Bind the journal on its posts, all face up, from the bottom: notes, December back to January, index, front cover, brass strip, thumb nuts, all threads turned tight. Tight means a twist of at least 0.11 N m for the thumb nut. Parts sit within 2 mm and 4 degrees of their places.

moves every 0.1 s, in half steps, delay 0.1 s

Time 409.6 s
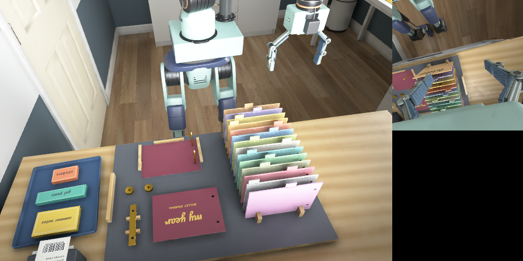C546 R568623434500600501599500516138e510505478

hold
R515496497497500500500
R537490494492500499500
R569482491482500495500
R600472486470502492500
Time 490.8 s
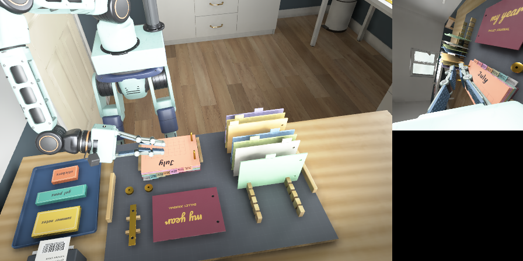C546 R465651379595529512483579442012e385554412

R579494535443482489500
R580494537444482490500
R581494536444484490500
R581494536443484491500
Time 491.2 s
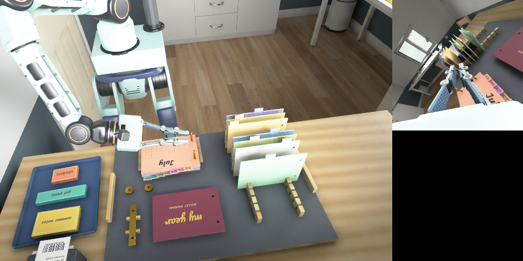C546 R482649387595527512497548412012e386554412

R579496535444484490500
R581502536447484491500e500534486
R581512531454486493500e503546480
R567524522470492496500
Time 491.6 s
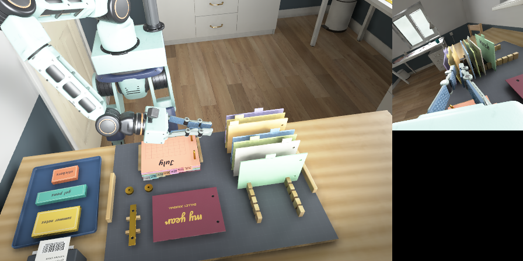C546 R500649395596526513511509401012e386559410

R544532511489498498500
R521524502
hold
R499502498
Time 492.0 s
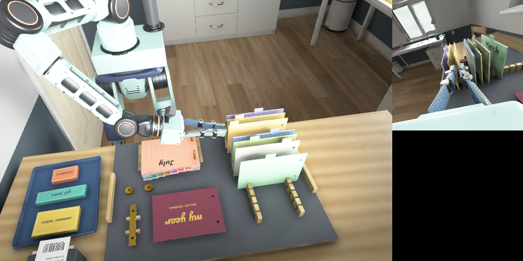C546 R508654397596526513513500401012e388568406

hold
hold
hold
R514502502
R528506502500498500500
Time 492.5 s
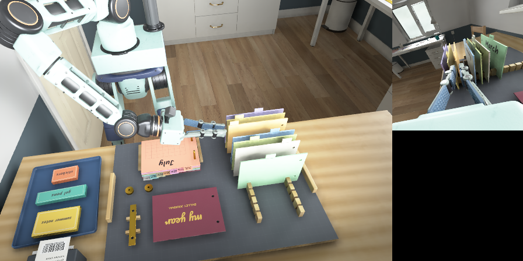C546 R508654397596526512513500401012e388568406

R534508503
R530508504
R518504505
R506502501
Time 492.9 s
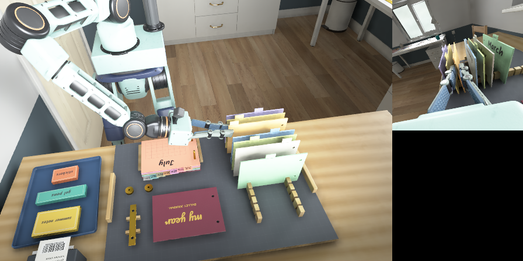C546 R515656397596526514514501401012e392571404

hold
R500500500502500499488
hold
hold
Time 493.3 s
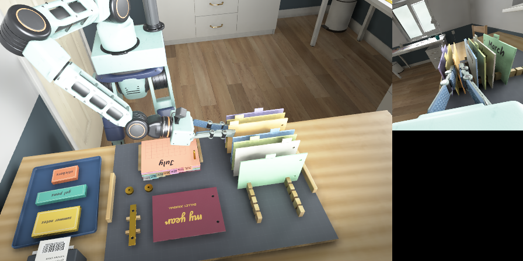C546 R515656398596525514514501401010e392572404

hold
hold
hold
R497474500
R494444499
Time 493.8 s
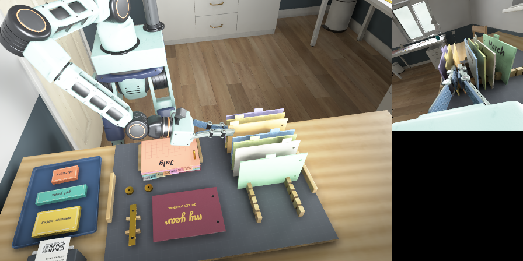C546 R515656398596525514514501401003e392572404

R480414497
R459400494
R424416490500500500500
R398440486
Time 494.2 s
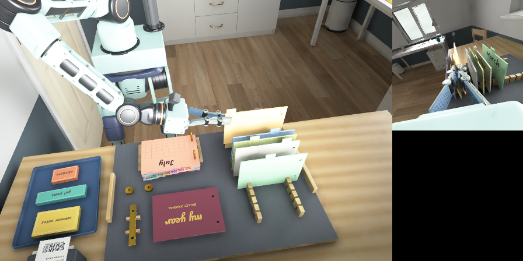C546 R511640397596526513513501401003e390556410

R381464484
R374480481
R372492482
R377500481504498499500
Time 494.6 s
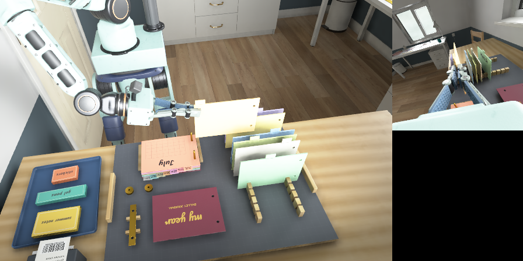C546 R486630393596526513513501401003e381542422

R394510482520500503500
R417520483538502505500
R447526484550502509500
R467528484559504510500
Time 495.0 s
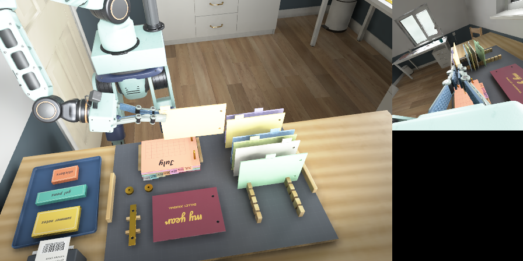C546 R464631390595526516512515402003e376542425

R474528484561504511500e514534468
R475528486560504512500e511540468
R475526486559504510500
R475526486559506510500
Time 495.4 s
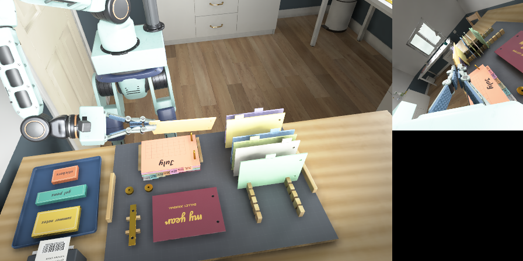C546 R457637386594525525507557418003e379548419

R475526486560506512500
R475526486560504512500
R475526486560504512500
R475524486559504510500
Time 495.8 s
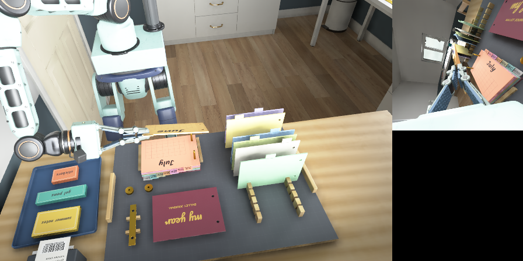C546 R451643383592520532499587451003e383558412

R475526486559506510500
R478530486554504511500
R487544492536502506500
R495558496518502502500
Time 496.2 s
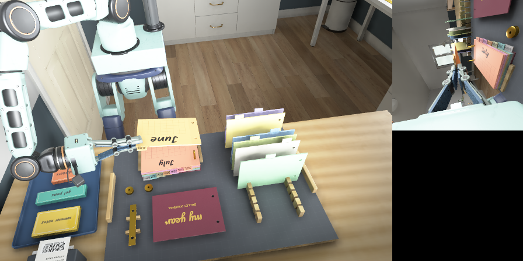C546 R446649380592512537490599491003e385569407

R498552501
R501534502
R500516500
hold
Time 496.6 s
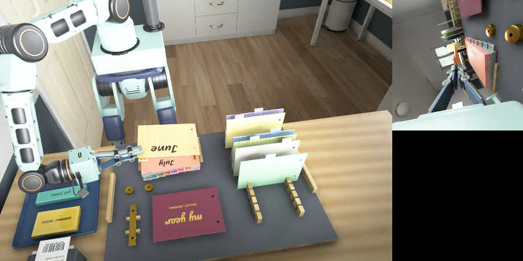C546 R445659380592510537490599500003e385580405

R500500500
hold
hold
R499502498
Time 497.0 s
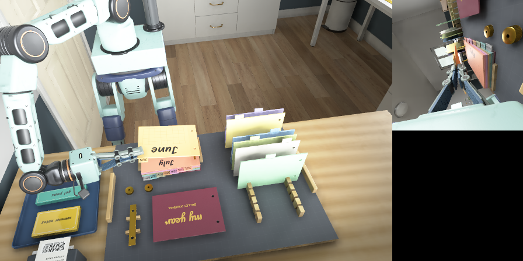C546 R445659380592510537489599499003e385581405

R496506498501498502500
R497508500
R500510500
R500512500
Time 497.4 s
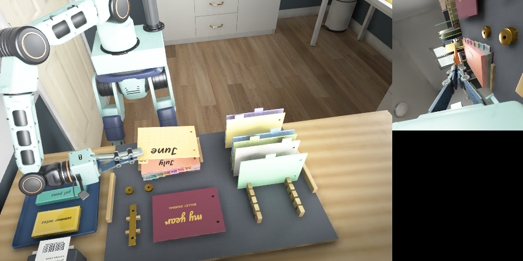C546 R445660379592511538488599500003e386582404

R500512500
R500510500
R498510501
R498512501
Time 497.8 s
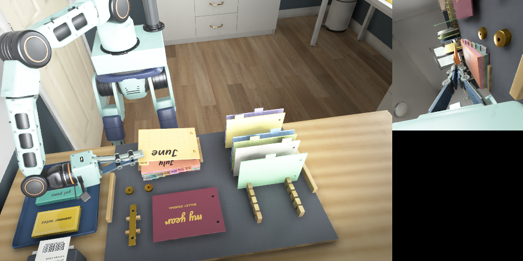C546 R445663379592511538488599500003e386584404

R500510500
hold
hold
hold
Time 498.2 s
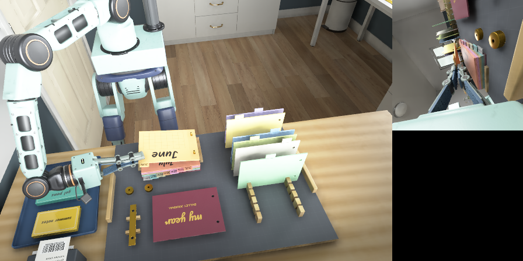C546 R445665379592511538488599500003e386586404

R500508500
R500520500500500500510
R500524500500500500509
R500520500
hold
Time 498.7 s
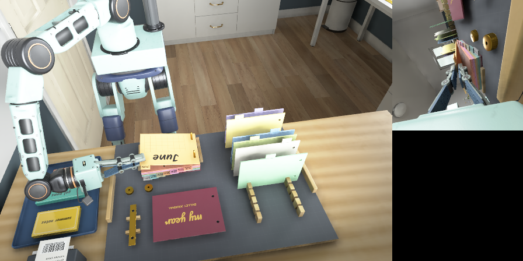C546 R445668379592511538488599499012e386589404

R497504500
R480498492
R460488484
R461454483
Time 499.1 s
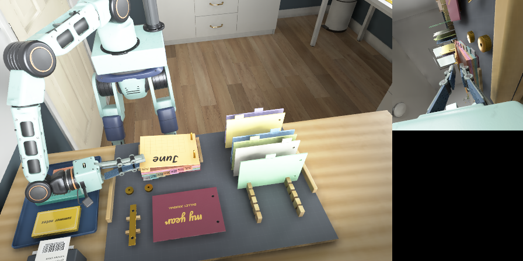C546 R443669379592511538488599499015e386591404

R481418491494500499500
R522398507475498496500
R559396522455496492497e502368523
R585406533443494489500
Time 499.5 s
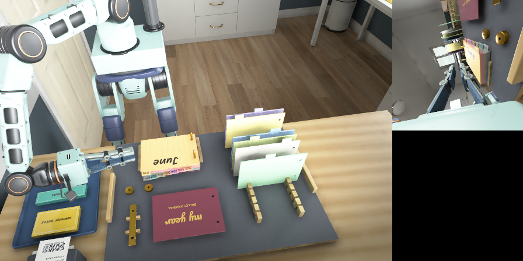C546 R440655377592513537489599492015e384577406

R595418538435494487500
R602442541429494486500
R605470541426494486500
R608504542425494484500
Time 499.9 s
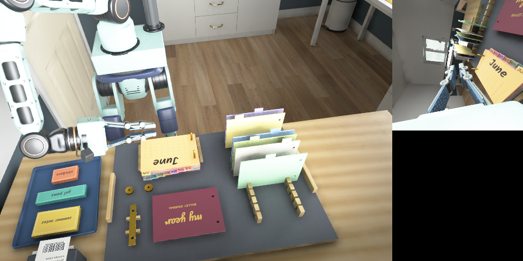C546 R460637385592522532498585447012e386551413

R606530543426494486500
R608550542425496484500
R608558542425496484500e477560477
R604558540432496487500
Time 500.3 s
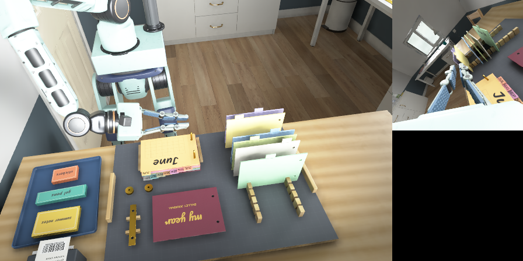C546 R483642394594526522509544411012e387549414

R599552536440496488500
R583540527461498493500
R559526515482500498500
R531512505
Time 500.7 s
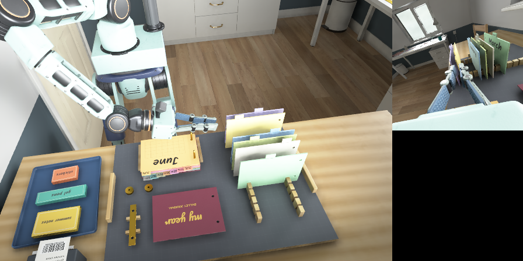C546 R503652402596526514514504401012e384566408

hold
hold
hold
R514504502500500497500
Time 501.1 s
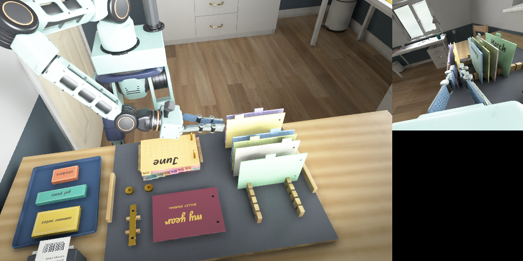C546 R507654402596526513514501401012e385569407

R530508504
R535512505
R531510505
R518504505500502500500
